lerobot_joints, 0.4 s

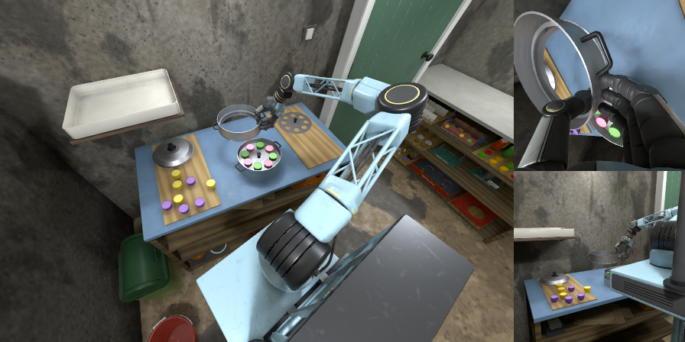R joints 86 71 74 94 -49 53 129, 682 -401 208, 35 32 -88, -64 -60 -48, 2, tips 0 -12 175, 30 9 177, 0 13 178, -30 9 177. Torso joints 552. Camera -1 157 926, 48 -37 -80, -61 -79 0
{"j1.pos": 85.7, "j2.pos": 71.4, "j3.pos": 73.9, "j4.pos": 94.0, "j5.pos": -49.3, "j6.pos": 52.8, "j7.pos": 129.2, "grip.pos": 1, "thumb_x.pos": 0.0, "thumb_y.pos": -12.5, "thumb_z.pos": 175.4, "index_x.pos": 30.3, "index_y.pos": 8.8, "index_z.pos": 177.1, "middle_x.pos": 0.0, "middle_y.pos": 12.6, "middle_z.pos": 178.3, "ring_x.pos": -30.3, "ring_y.pos": 8.7, "ring_z.pos": 177.0, "t1.pos": 552.1}

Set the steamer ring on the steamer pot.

{"j1.pos": 95.0, "j2.pos": 73.5, "j3.pos": 77.1, "j4.pos": 99.6, "j5.pos": -48.2, "j6.pos": 59.9, "j7.pos": 116.0, "grip.pos": 0, "thumb_x.pos": 0.0, "thumb_y.pos": -1.8, "thumb_z.pos": 170.2, "index_x.pos": 30.3, "index_y.pos": 3.2, "index_z.pos": 175.1, "middle_x.pos": 0.0, "middle_y.pos": 4.1, "middle_z.pos": 175.4, "ring_x.pos": -30.3, "ring_y.pos": 5.4, "ring_z.pos": 175.4, "t1.pos": 551.3}
